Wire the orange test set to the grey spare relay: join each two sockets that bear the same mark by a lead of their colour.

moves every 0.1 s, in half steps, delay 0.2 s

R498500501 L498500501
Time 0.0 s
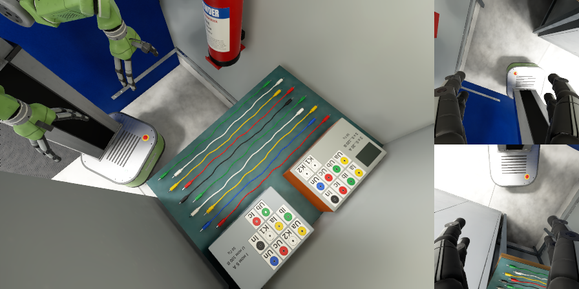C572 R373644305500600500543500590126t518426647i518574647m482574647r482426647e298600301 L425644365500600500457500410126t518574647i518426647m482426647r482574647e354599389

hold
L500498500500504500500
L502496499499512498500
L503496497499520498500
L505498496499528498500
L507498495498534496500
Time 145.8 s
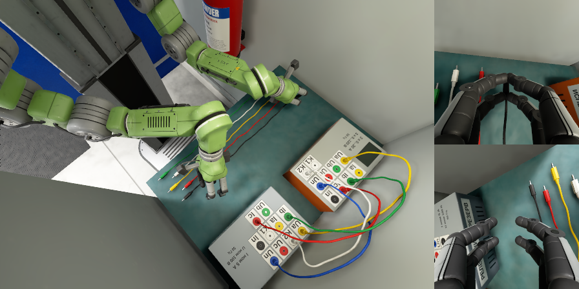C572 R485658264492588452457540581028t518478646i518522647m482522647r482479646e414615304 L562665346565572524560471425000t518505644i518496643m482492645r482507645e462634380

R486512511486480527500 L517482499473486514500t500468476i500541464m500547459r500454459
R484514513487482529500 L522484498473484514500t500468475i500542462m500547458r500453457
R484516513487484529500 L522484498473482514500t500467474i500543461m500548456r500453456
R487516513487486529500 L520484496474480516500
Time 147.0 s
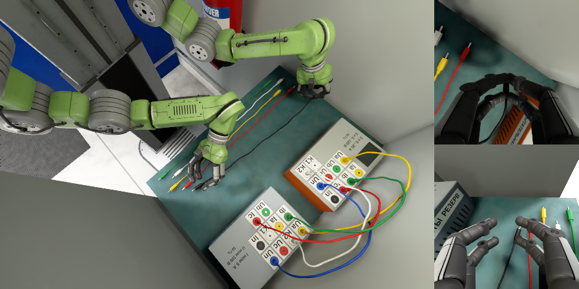C572 R477668271463559428418516555028t518478646i518522647m482522647r482479646e423617309 L574659344538593499589463471000t518505644i518496643m482492645r482507645e482626372

R489518509498498523500
R491512505500498513500
hold
R497500500
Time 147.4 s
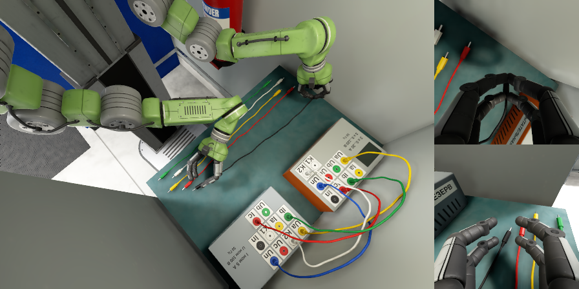C572 R474672273455547424415501552028t518478646i518522647m482522647r482479646e430617311 L574659344537593498589464472000t518505644i518496643m482492645r482507645e482625372

hold
hold
R501502494500502500500t500503500i500496500m500496500r500503500
R503504487500504500500t500505500i500494500m500494500r500504500
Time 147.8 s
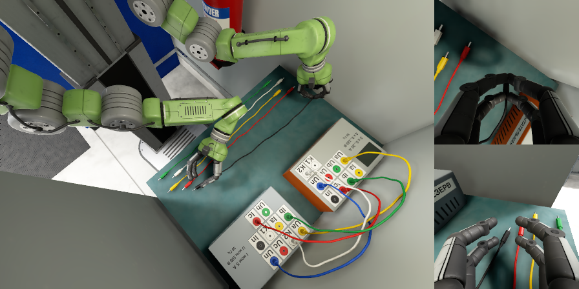C572 R474673273455547424414500551028t518478646i518522647m482522647r482479646e430617311 L574658343537593498589464471000t518505644i518496643m482492645r482507645e482625372

R503510487500504500500r500504500
R502518490502504499500t500501500i500498499m500498499r500501500
R499524493t500508497i500488495m500488495r500512496
R499526496t500502500i500499500m500499500r500501500
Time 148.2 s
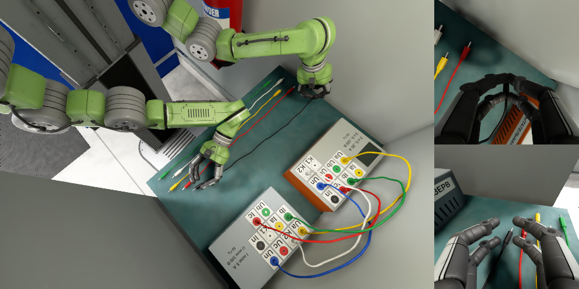C572 R475675271452547426416500554018t518483646i518517647m482517647r482482646e432617311 L574659343537593498589464471000t518505644i518496643m482492645r482507645e482625372

R497520500t500505499i500492498m500492498r500507498
R498512501t500510496i500485494m500485494r500514494
R497508500t500498501i500504501m500504501r500498501
R497506500t500498502i500504503m500506503r500494503
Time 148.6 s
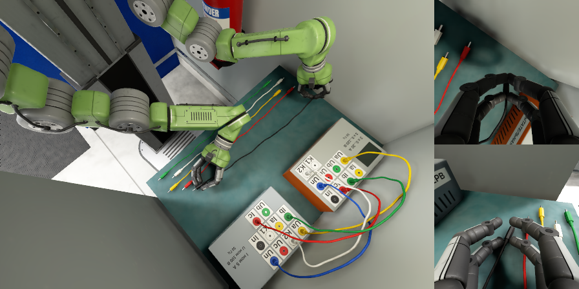C572 R475679270452547426416500554008t518487645i518511645m482511645r482488645e434619310 L574659343537593498589464471000t518505644i518496643m482492645r482507645e482625372

Rt500499503i500503504
R496502501500500500500i500499502
Rt500505500i500496500r500495502
R496504498t500505500i500495500
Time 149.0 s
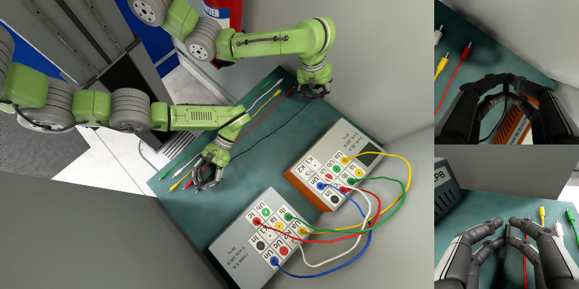C572 R475680271452547426416500554006t518488647i518511647m482510645r482488645e435619310 L574659344537593498589464471000t518505644i518496643m482492645r482507645e482625372

Rt500505500i500495500
Rt500505500i500495500
Rt500506499i500494499m500503501
Rt500507499i500493499
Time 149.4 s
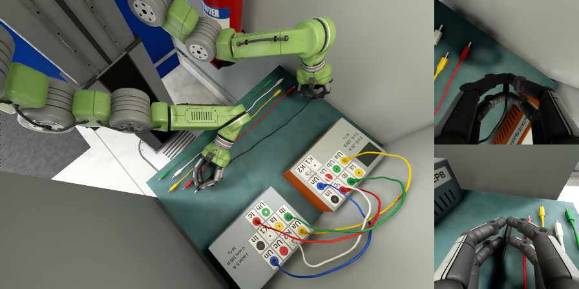C572 R475680271452547426416500554000t518493647i518507647m482511646r482488646e435619310 L574659344537593498589464471000t518505644i518496643m482492645r482507645e482625372

Rt500512494i500482491m500487495r500513495
Rt500526483i500463474m500468481r500532481
Rt500537470i500449452m500453462r500547463
Rm500456464
Rt501536471i500449452m500456463r500544464
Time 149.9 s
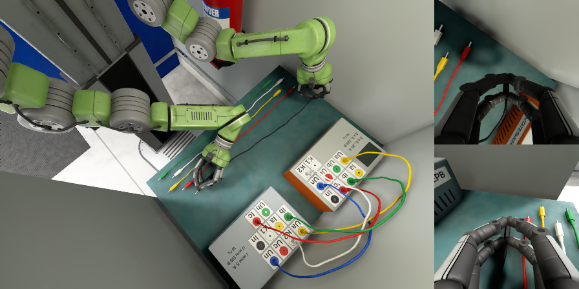C572 R475680270452547426416500554000t518496647i518506648m482508644r482491644e435619310 L574659344537593498589464471000t518505644i518496643m482492645r482507645e482625372

Ri500449451m500455462r500545463
Rt501536470i500448449m500455460r500546461
R496498498502500496500t500537470i500448448m500454459r500546460 L499496498
R496488495503502487500t500537469i500447447m500453458r500547459 L500490497
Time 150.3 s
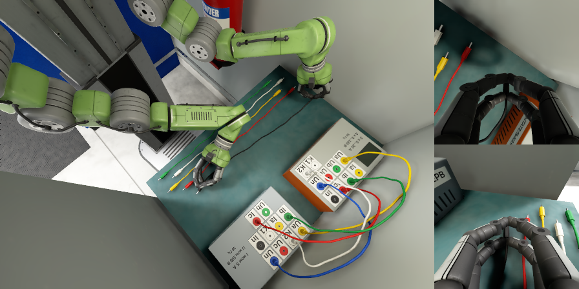C572 R475680270452547426416500554000t519498646i518506648m482507644r482491644e435619310 L574659344537593498589464471000t518505644i518496643m482492645r482507645e482625372

R497474493502502477500t500537468i500447446m500453457r500547458 L503484495
R498464488503502469500 L504478492497498500500
R500458484505504465500 L502476490
R505452481508506465500t500537469 L502476490497498500500
